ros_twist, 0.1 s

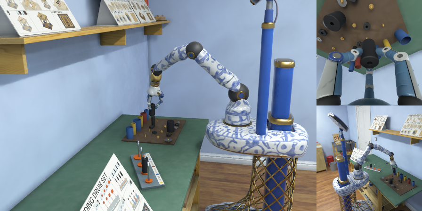R 599 -136 198, 18 -12 -98, 93 34 13, 33, tips 0 -25 146, 22 12 146, -20 12 145. Base. Camera 43 1728 772, 26 -93 -28, -97 -26 -3

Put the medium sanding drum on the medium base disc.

twist: {linear: {x: -0.031, y: 0.228, z: 0.026}, angular: {x: 0.00, y: 0.00, z: 0.00}}
gripper: {position: 0.018}
thumb: {thumb_x: 0.000, thumb_y: 0.000, thumb_z: 0.000}
index: {index_x: 0.000, index_y: 0.000, index_z: 0.000}
middle: {middle_x: 0.000, middle_y: 0.000, middle_z: 0.000}
cmd_vel: {linear: {x: 0.000, y: 0.000}, angular: {z: 0.00}}
